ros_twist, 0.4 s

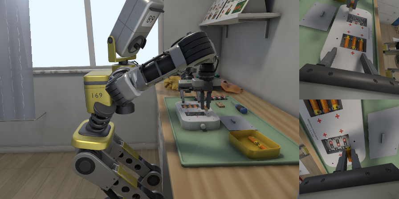R 389 -79 89, 0 0 -100, 100 1 0, 13. L 367 112 63, 0 -76 -65, -100 0 0, 70. Base. Camera 136 -999 383, 1 96 -27, 100 -2 -2

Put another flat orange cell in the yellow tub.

right_twist: {linear: {x: 0.131, y: -0.260, z: 0.010}, angular: {x: 0.00, y: 0.01, z: 0.18}}
right_gripper: {position: 0.000}
left_twist: {linear: {x: 0.000, y: 0.000, z: 0.000}, angular: {x: 0.00, y: 0.00, z: 0.00}}
left_gripper: {position: 0.070}
cmd_vel: {linear: {x: 0.000, y: 0.000}, angular: {z: 0.000}}
